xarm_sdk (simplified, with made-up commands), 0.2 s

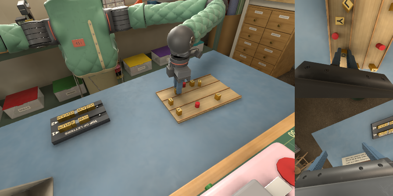R 632 -409 273, 0 0 -100, 0 100 0, 110. L 677 307 30, -1 1 -100, 99 -14 -1, 17. Camera 1119 37 442, -72 22 -66, 36 93 -8
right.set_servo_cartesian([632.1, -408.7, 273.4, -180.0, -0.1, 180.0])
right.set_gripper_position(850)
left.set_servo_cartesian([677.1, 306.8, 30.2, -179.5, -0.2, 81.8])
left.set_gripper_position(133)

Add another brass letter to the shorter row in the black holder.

right.set_servo_cartesian([632.1, -408.6, 273.5, -180.0, -0.1, 180.0])
left.set_servo_cartesian([676.8, 307.1, 41.8, -179.4, -0.3, 81.8])
left.set_gripper_position(79)
